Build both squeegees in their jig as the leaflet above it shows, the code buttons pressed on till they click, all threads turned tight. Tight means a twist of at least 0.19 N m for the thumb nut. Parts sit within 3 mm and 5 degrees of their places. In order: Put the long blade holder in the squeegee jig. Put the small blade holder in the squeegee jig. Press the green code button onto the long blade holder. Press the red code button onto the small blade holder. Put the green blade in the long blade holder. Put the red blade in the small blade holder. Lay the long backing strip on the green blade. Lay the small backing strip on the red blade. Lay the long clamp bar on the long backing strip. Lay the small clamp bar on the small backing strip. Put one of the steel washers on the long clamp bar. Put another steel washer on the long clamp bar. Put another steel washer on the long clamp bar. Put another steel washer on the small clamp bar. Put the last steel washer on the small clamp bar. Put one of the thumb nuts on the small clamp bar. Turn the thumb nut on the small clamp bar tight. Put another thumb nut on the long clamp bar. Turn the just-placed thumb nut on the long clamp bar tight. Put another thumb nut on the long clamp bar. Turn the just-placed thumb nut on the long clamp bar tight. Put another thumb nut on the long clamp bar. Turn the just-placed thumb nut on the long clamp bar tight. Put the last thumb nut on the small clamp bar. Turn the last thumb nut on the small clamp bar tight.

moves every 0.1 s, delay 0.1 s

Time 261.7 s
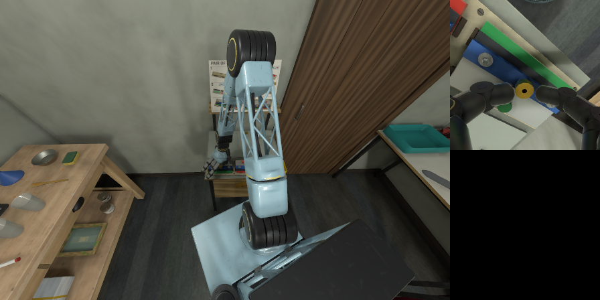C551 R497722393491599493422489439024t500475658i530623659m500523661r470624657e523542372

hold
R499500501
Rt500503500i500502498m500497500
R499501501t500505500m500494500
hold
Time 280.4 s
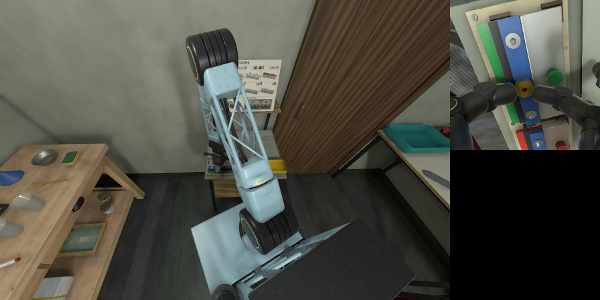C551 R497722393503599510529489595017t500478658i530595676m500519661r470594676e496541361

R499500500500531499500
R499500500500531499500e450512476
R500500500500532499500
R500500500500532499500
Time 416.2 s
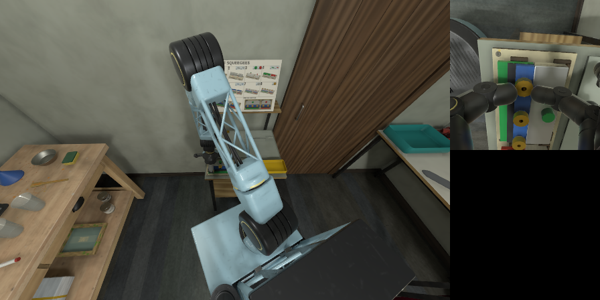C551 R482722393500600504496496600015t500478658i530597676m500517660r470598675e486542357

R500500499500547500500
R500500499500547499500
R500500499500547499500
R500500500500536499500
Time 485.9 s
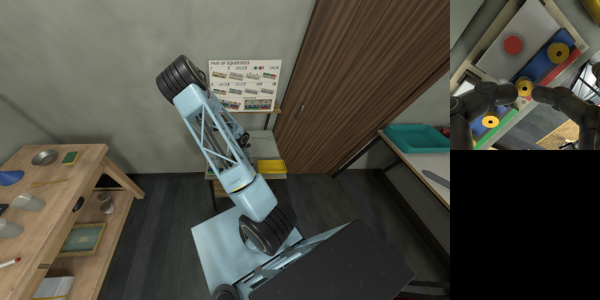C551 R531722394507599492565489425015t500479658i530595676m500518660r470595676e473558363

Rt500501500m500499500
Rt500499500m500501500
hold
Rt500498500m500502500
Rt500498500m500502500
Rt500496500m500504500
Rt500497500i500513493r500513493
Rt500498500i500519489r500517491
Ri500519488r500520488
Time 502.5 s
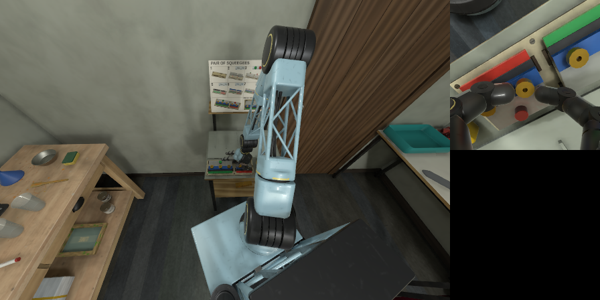C551 R530723394491599506415489552023t500475658i530625657m500522660r470625657e548541371

Rt500501500m500496500
Rt500501499i500498501m500497498r500499501
Rt500502498i500495505m500495497r500496503
R500500500500511500500t500503498i500493506m500494497r500495504
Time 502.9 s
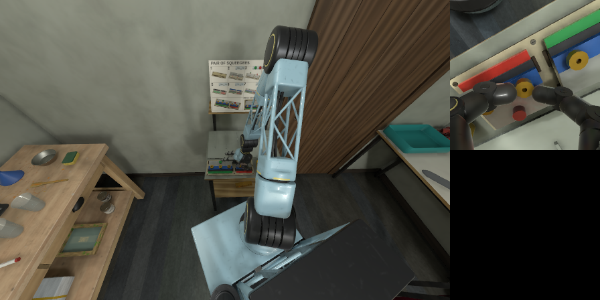C551 R530723395490599506413488548017t500478658i530623658m500518660r470624657e550541371

R500499500500529500500m500495498r500495504
R500499499500543500500i500495504r500494505
R500499499500548499500t500504498i500495503m500494498r500493505
R500499500499549499500t500505498i500495504m500493497r500493505
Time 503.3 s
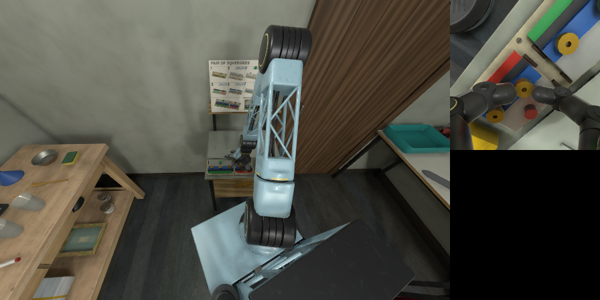C551 R531723394493599510441488580017t500478658i530617663m500518660r470617663e545540371

R500500500500549500500i500494504r500494504
R500500500500548500500t500506497i500493505m500491496r500494504
R500500500500548499500t500507497r500493504
R499500500500548499500i500494504m500490495r500492505
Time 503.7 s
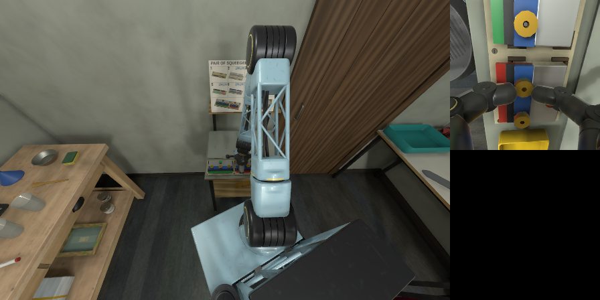C551 R531723394499599511498489599016t500478658i530611668m500518660r470610668e535540370

R499500500500548499500t500508496i500494503m500489494r500492505
R499500500500546500500i500494503r500492504
R499500500500541500500i500494503m500490495r500494503
R499500501500538499500t500507497i500493503r500495502
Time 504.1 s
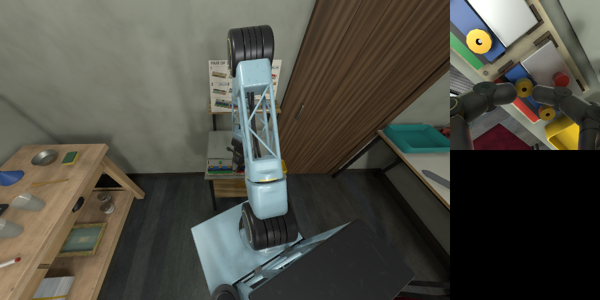C551 R531723394507599508568489573016t500478658i530602673m500518660r470600674e522540369

R499500501500536499500i500493503r500496502
R499500501500536499500
R500500501500536499500m500491495
R500500501500538499500t500506497
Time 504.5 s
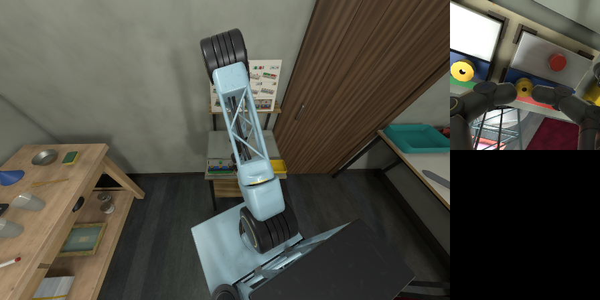C551 R531723394510599504593489535016t500478658i530596675m500518661r470596676e504543367

R499500500500540499500
R500500501500542499500
R500500501500543499500
R500500500500544500500
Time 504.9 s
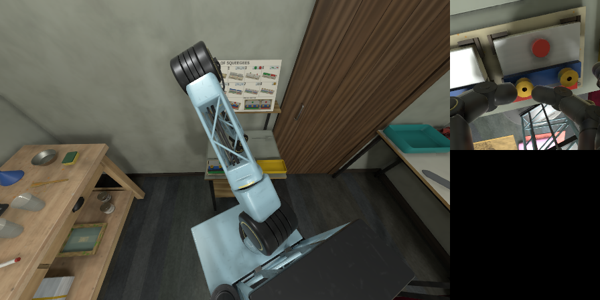C551 R531723394511599498597489478016t500478658i530595676m500518661r470595676e485550364

R500500500499545500500e472522499
R500500500499534500500
R500500500499516499500
R501500500500504499500
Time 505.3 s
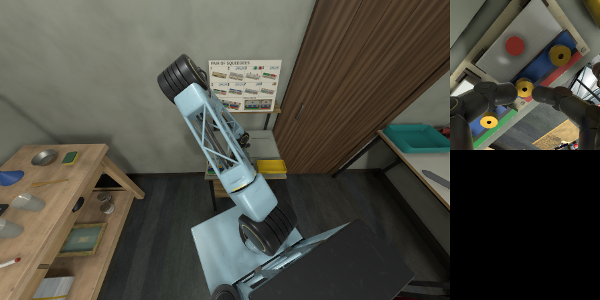C551 R531723394507599491566489426016t500479658i530595676m500518661r470595676e474558363

R501500500
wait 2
Rt500503499m500495498
Rt500499500m500500501
Rm500501500
hold
Rt500498500m500502500
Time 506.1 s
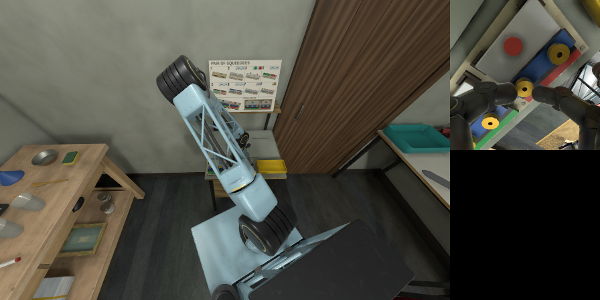C551 R531723394508599491565488425017t500478658i530595676m500519661r470595676e473558363

Rt500498500m500503500
Rt500497500i500507497m500504500r500507497
Ri500516492r500517491
Ri500517491m500501499r500522486
Ri500516489r500519487
R500500500500489501500i500513490r500514490
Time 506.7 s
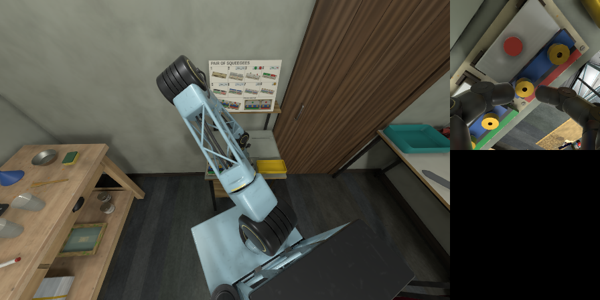C551 R531723394508599491565488425024t500475658i530609669m500523661r470609669e473558363

R500501500500472501500i500511491r500508493
R501501500500460500500i500508494r500505496
R500500500500456500500
R500500499501456500500
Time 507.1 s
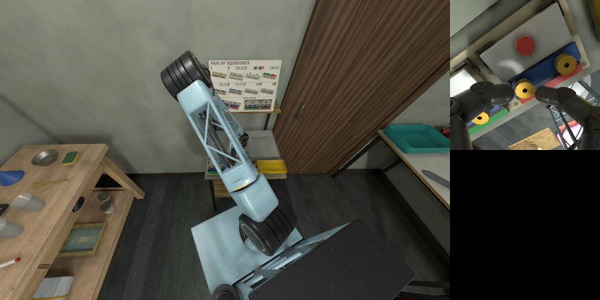C551 R531723394509599493582489444024t500475658i530621660m500522660r470622659e477555363

R501499500501457500500
R501499500500458500500
R500499500500460501500
R500500500500463501500
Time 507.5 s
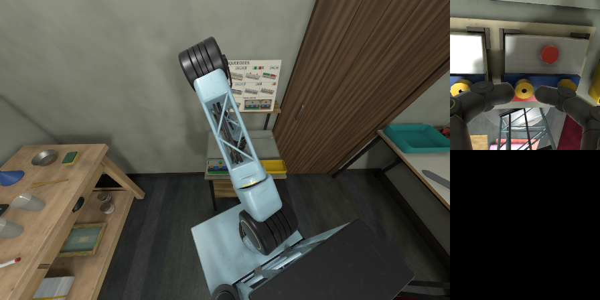C551 R531723394512599501599488511024t500475658i530624657m500522660r470625657e492547365

R502499500500464501500
R500500500500464500500
R500500500500464501500
R500500500500461501500
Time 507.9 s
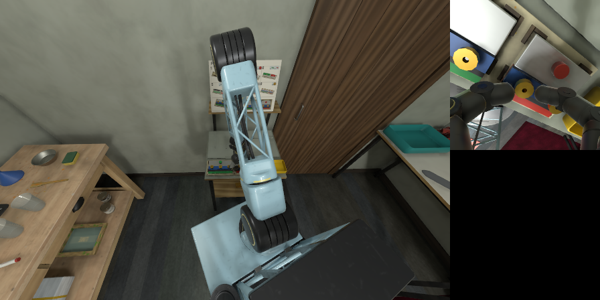C551 R531723394510599507579488560024t500475658i530624657m500522660r470625657e512541369

R501500500500456501500
R500499500500453501500
R501500500500452501500
R501500501500452501500
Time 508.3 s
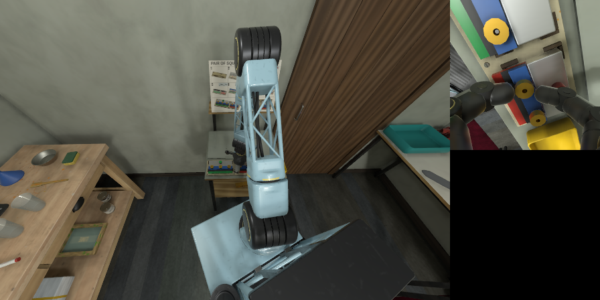C551 R531723394505599510538488592024t500475658i530624657m500522660r470625657e528540370

R501500500500452501500
R500500500500453501500
R500500500500453501500
R501500500500452500500
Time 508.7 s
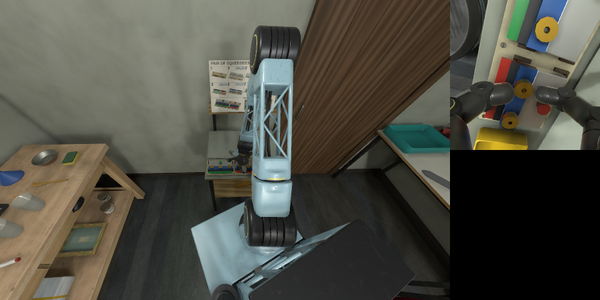C551 R531723394496599511462488592024t500475658i530624657m500522660r470625657e540540371

R501500500500452500500t500501500
R500500500499465500500t500504500m500496500
R501500500499484501500t500505500m500495500
Rt500505500m500495500
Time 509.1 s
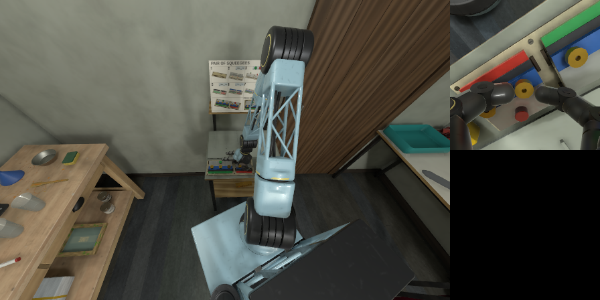C551 R530723394491599507416489554023t500475658i530624657m500522660r470625657e548541371

R500500500500500500500t500500499m500499499
Rt500501498i500498501m500496498r500498502
R499500500500501500500i500497503r500496503
R500500500500513500500t500504498i500496503m500496498r500495504
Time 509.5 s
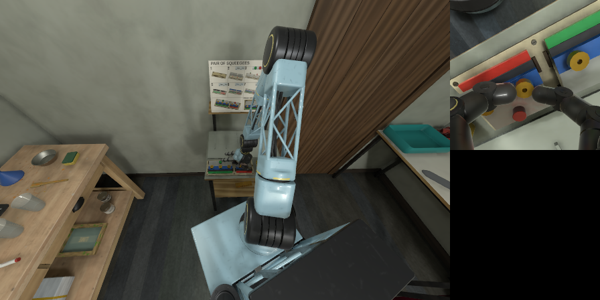C551 R530723394490599505413489547017t500477658i530624658m500518660r470624657e549541371

R501499500500531500500i500493506m500495498r500496503
R500499500500544500500t500504499r500493506
R500499499500548500500t500504499i500493505m500493497r500492506
R500500499500549499500t500505498m500492496
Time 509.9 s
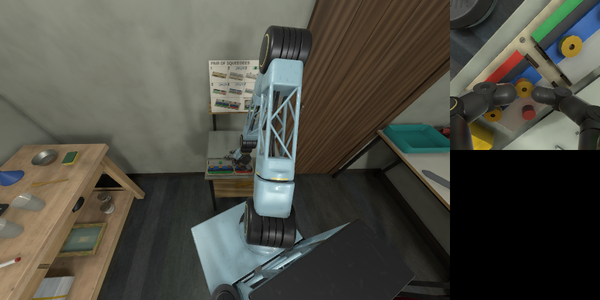C551 R531723395492599508436489576016t500478657i530617663m500518660r470619662e545540371

R499500500500549499500t500506498i500496503m500491496r500497502
R499500500500548499500i500493504m500490495r500495503
R500500500500548500500t500507497i500493505m500489495r500494504
R500500500500548500500i500493504m500489494r500493505
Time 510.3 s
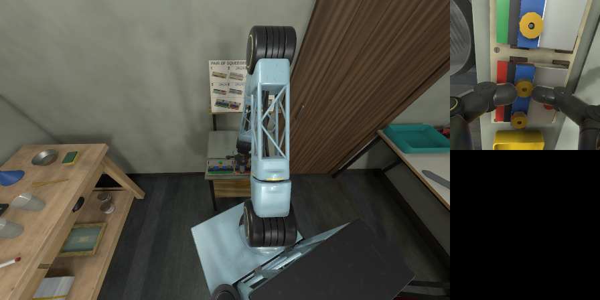C551 R531723394499599511492489599015t500479658i530612667m500518660r470612667e534540371

R500500500500548499500i500493504r500492504
R499500501500545499500r500495503
R499500501500541499500t500506497i500494503m500490495r500497502
R499500501500538499500i500495503r500495502e456506495
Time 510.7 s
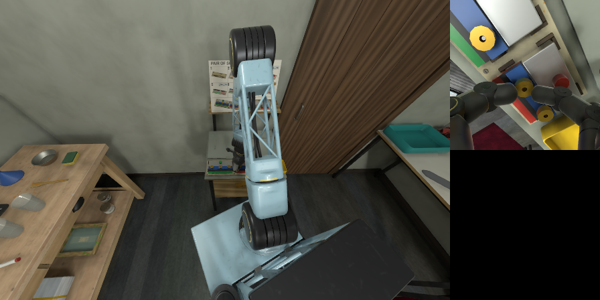C551 R531723394507599508563489577015t500479658i530602673m500518660r470602673e521540370

R499500501500536499500i500495502r500497501e453508494
R499500501500535499500m500491495
R499500501500536499500r500496501
R499500501500539499500t500505498i500498501
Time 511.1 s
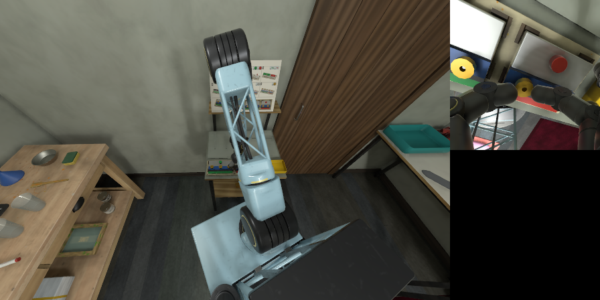C551 R531723394510599504591489540015t500479658i530597676m500518660r470598675e504543367

R499500500500541499500
R500500501500542499500e454522492
R500500501500543499500
R500500501500544499500
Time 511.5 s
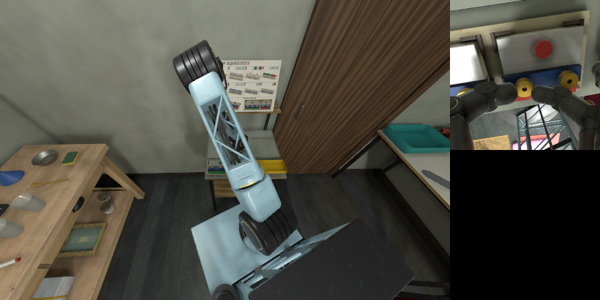C551 R531723394511599497597489476015t500479658i530594677m500518660r470594676e484550364

R500500500500544500500
R500500500499532500500e482515500
R501500500499515500500
R500500500
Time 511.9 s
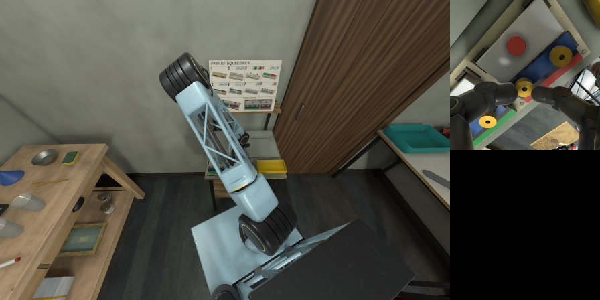C551 R531723394507599492567489427015t500479658i530594677m500518660r470594676e474558363

hold
Rt500504498m500492495
Rt500502499m500496498
Rt500499500m500500501
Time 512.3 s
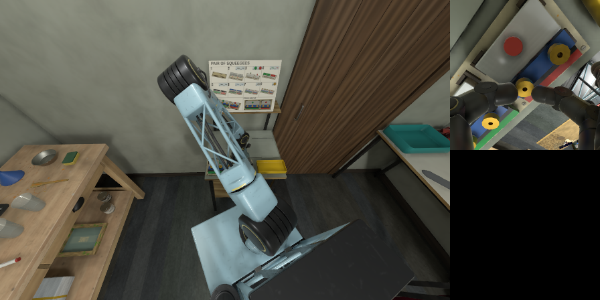C551 R531723394507599491565489425015t500479658i530594677m500518661r470594676e473558363

Rm500501500
hold
Rt500498500m500502500
Rt500497500i500502499m500503500r500502499
Rt500497500i500510495m500504500r500510495
Ri500519490r500516492
Ri500522486r500521488
R500500500500499500500r500515490
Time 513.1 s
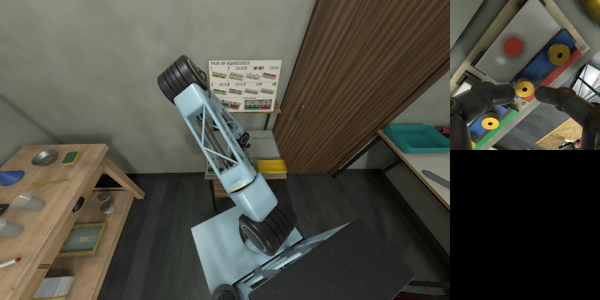C551 R531723394507599491565489425023t500476658i530604672m500522661r470603672e473558363

R500500500500487500500i500511492r500513490
R500501500500471500500i500508493r500509493
R501501499500459500500i500506495
R501500499501456500500r500503498
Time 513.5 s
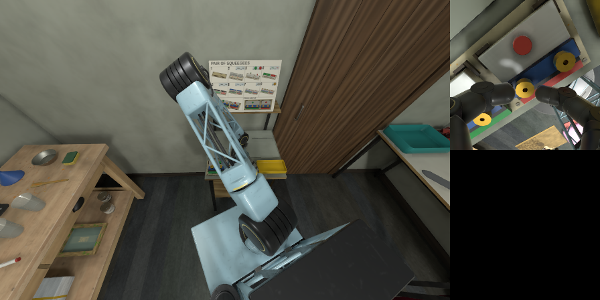C551 R531724394509599493583488445024t500475658i530622659m500523661r470623658e475557363

R501500500501456500500
R500499500500457500500
R500499500500458500500
R500500500500461501500r500501499
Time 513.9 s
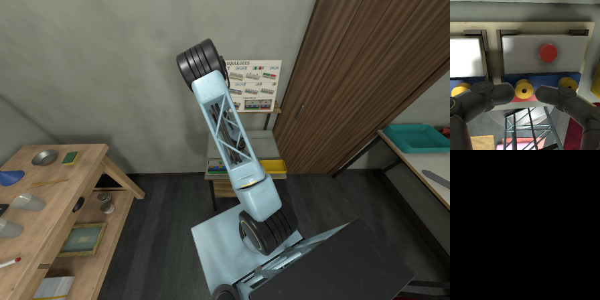C551 R531724394512599500599488505024t500475658i530624657m500523661r470624658e489549365

R501500500500463501500
R501500500500464501500
R500499500500463501500
R500499500500462501500
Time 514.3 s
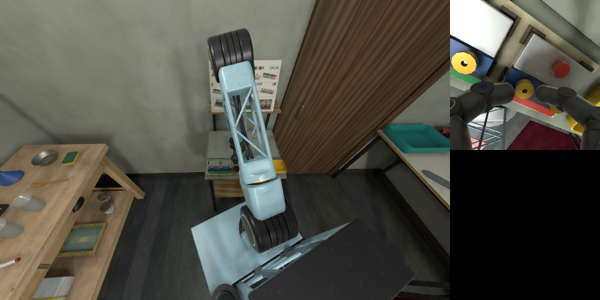C551 R531724394510599506582488556024t500475658i530624657m500523661r470623658e509543369

R500500500500459501500r500502498
R500500500500455501500
R501499500500453501500
R501500500500452501500
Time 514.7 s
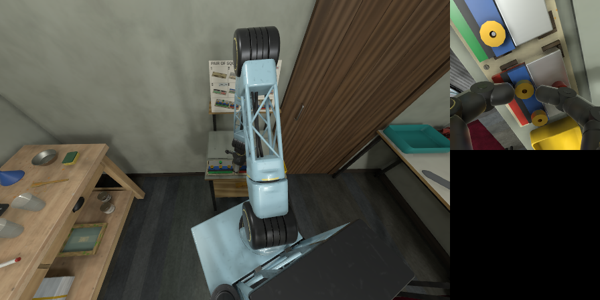C551 R531724394505599510542489590024t500475658i530624657m500523661r470623659e526541370

R501500500500452501500
R501500500500453501500
R501500500500453501500
R500500501500452501500
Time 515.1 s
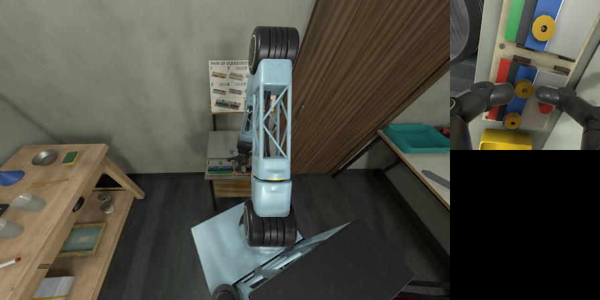C551 R531723394498599511475489596024t500475658i530624657m500523661r470623659e538540371

R500500501500452500500
R501500500500454500500t500501500m500498499r500502498
R500500499500468501500t500505500m500495499
R501500500m500494500
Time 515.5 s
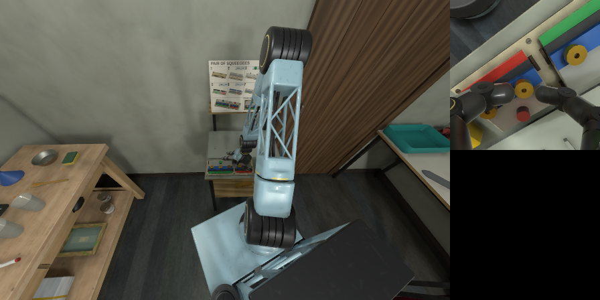C551 R531724394491599506415489552023t500476658i530624657m500522660r470622659e547541371

R500500500500498500500m500495500
Rt500500499m500498499
Rt500502498i500497503m500495497r500501499
R501501500500502500500t500503498i500495505m500495497r500499500
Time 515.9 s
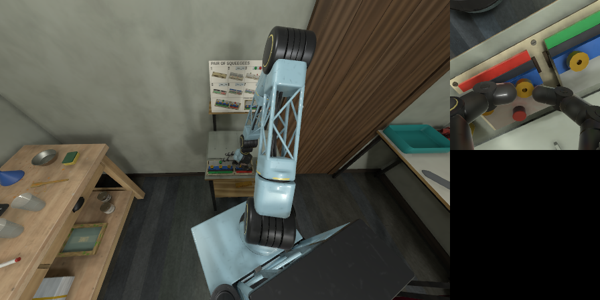C551 R531723394490599506413489547018t500478658i530624657m500519660r470622660e549541371

R500500500500516500500i500494505r500499501
R500498500500535500500i500497502
R500498500500546500500r500502498
R500499500500549500500m500494498r500500499
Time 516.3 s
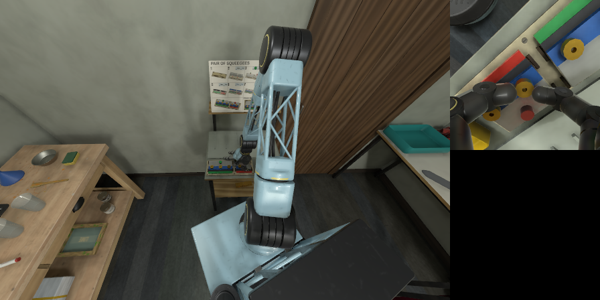C551 R531723394492599509432488572017t500478658i530615665m500518660r470620662e546541371

R500500500500549500500t500504498i500504497m500494497r500499501
R500500500500548500500t500504498i500504497m500493497r500495504
R499500500500548499500t500505498i500503498r500493505
R499500500500548499500m500492496r500497502
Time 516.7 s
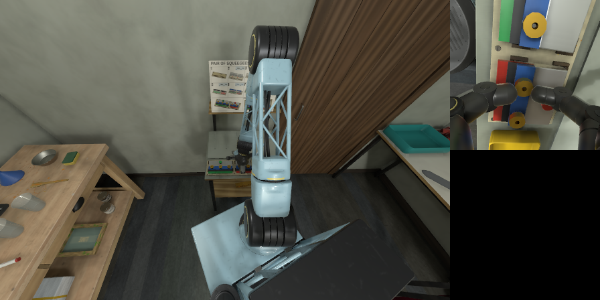C551 R531723394499599512495488599015t500478658i530617664m500517660r470617664e537540371

R499500500500548500500t500506497i500499501m500491496r500497502
R499500500500548500500t500507497i500498501m500490496r500496503
R499500500500544499500m500489495r500494504
R498500500500540499500t500508496i500498501m500488494
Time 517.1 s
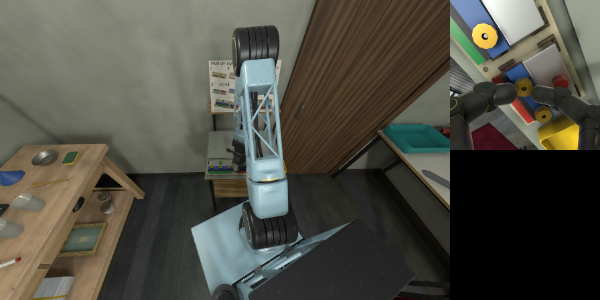C551 R531723394506599509560489579015t500478658i530615665m500517660r470612667e524540370

R499500501500537500500t500509496i500501499m500487494r500496502
R500501501500536500500i500502498m500486493r500496502
R500501501500535499500t500510495i500502498r500494503
R499501500500536499500i500502499m500485492r500493504
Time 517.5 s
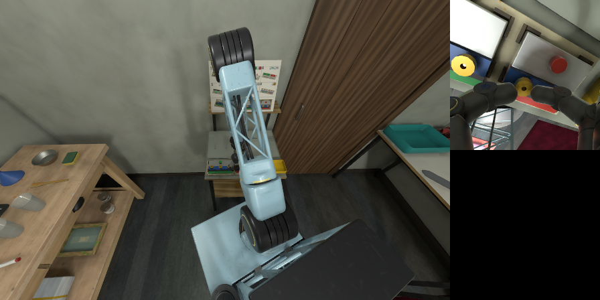C551 R531723394510599504592489537015t500478658i530608670m500517660r470606671e509542368

R499501500500539499500i500502499r500493504
R500501501499541499500r500494503
R499501501499542499500i500501499m500486492r500495502
R499501501500543499500
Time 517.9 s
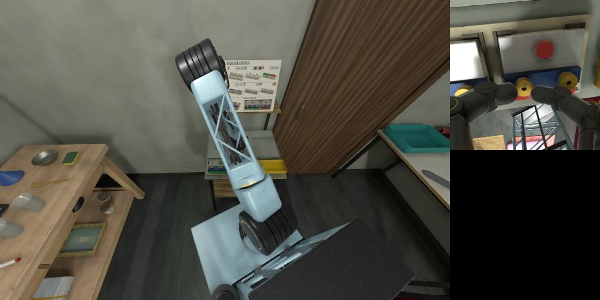C551 R531723394511599498598489481015t500479658i530609670m500517660r470598675e488548365

R500501501500545499500t500509495i500499500r500498501
R500501500500543499500i500496502e474521498
R500501500499529500500i500495503
R501500500i500494504
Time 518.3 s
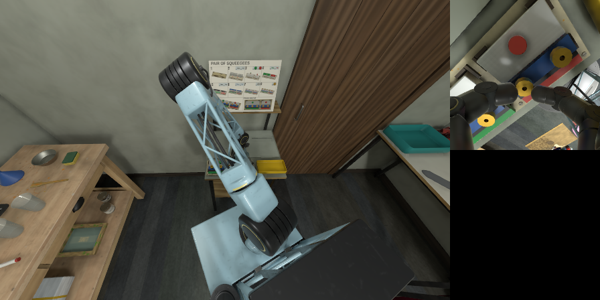C551 R531723394508599492569489428015t500479658i530606671m500518660r470595676e475556363

hold
R501501500500499499500
Ri500500499r500499500
hold
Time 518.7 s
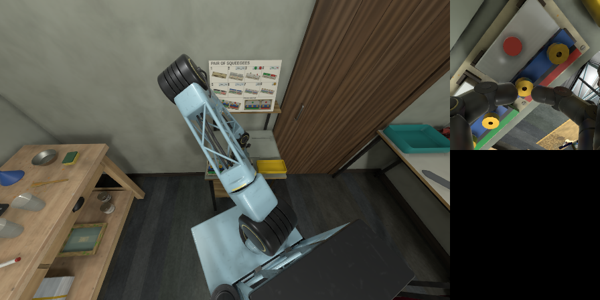C551 R531723394508599492565489425015t500479658i530601674m500518660r470595676e474558363

Rt500507496i500502499m500488494
Rt500503499i500501500m500495498r500501500
Rt500499500i500499501m500501500
hold
Rt500498500
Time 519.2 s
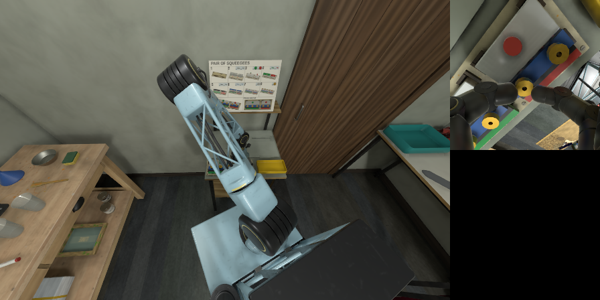C551 R531723394508599492565489425015t500479658i530602674m500518661r470595676e473558363

Rm500502500
Rt500496500m500503500
Ri500508495m500504500r500511494
Rt500498500i500514491r500519490
Ri500518487r500520488
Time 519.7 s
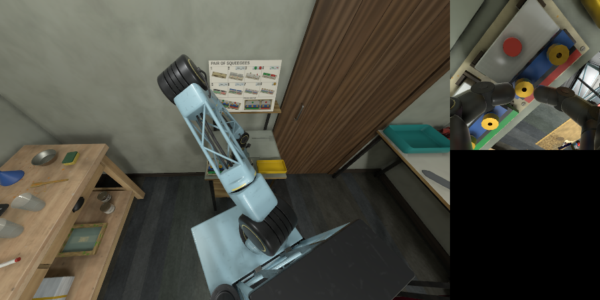C551 R531723394508599491566488425023t500475658i530605672m500521661r470601673e473558363

R500500500500498500500i500512491r500515489
R500500500500484500500i500510492r500506495
R500501500500468501500i500506495r500506495
R500501499500458501500i500504496
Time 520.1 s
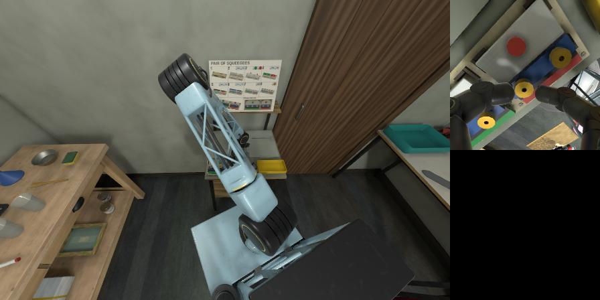C551 R531723394509599492576488436024t500475658i530622659m500523661r470615665e474557363

R501501499500456500500r500506495e526483503
R500500500500456500500i500503497r500504497
R500500500500457500500i500503497r500505496
R500499500501459501500i500503497r500505496
